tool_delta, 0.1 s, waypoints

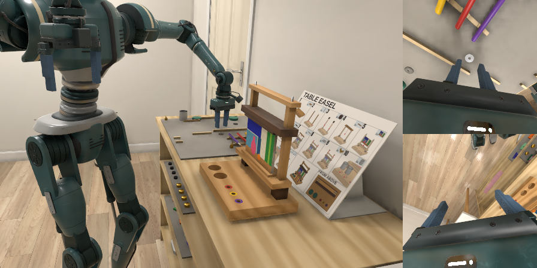R -276 130 701, 0 100 0, 50 0 86, 110. L 106 427 1369, -1 100 0, -79 -1 -62, 38. Base. Camera 483, 1 33 94, 100 -4 0

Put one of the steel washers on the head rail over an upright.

R500501501 L503496515 B500500500
